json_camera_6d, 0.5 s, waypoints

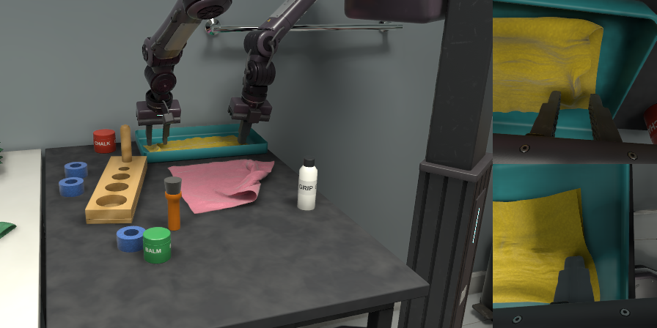R -13 -72 1530, -24 82 52, 92 2 38, 0. L -246 -67 1471, -15 72 68, -95 9 -31, 32. Base. Camera 487, 2 -94 -35
{"right": {"position": [-0.013, -0.072, 1.530], "rotation": [-0.301, -0.570, 0.765, 0.924, 0.025, 0.382], "gripper": 0.000}, "left": {"position": [-0.246, -0.067, 1.471], "rotation": [0.280, 0.687, -0.670, -0.948, 0.088, -0.306], "gripper": 0.032}, "base": [0.000, 0.000, 0.000]}

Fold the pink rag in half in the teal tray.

{"right": {"position": [-0.008, -0.102, 1.490], "rotation": [-0.301, -0.541, 0.785, 0.930, 0.017, 0.368], "gripper": 0.040}, "left": {"position": [-0.227, -0.084, 1.415], "rotation": [0.292, 0.644, -0.707, -0.948, 0.093, -0.306], "gripper": 0.046}, "base": [0.000, 0.000, 0.000]}
